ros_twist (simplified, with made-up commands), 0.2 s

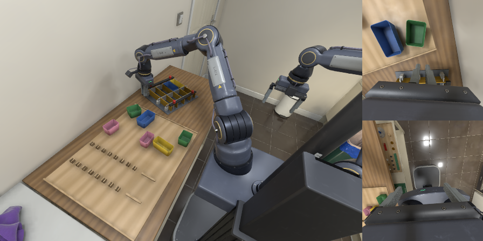R 305 52 284, 0 0 -100, 0 -100 0, 110. L 215 696 114, 0 0 -100, 43 90 0, 13. Base. Camera -434 251 695, 68 21 -70, 43 -89 15

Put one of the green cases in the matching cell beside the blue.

right_twist: {linear: {x: 0.000, y: 0.000, z: 0.000}, angular: {x: 0.00, y: 0.00, z: 0.00}}
right_gripper: {position: 0.110}
left_twist: {linear: {x: -0.220, y: 0.046, z: 0.001}, angular: {x: 0.00, y: 0.01, z: -0.10}}
left_gripper: {position: 0.013}
cmd_vel: {linear: {x: 0.000, y: 0.000}, angular: {z: 0.00}}
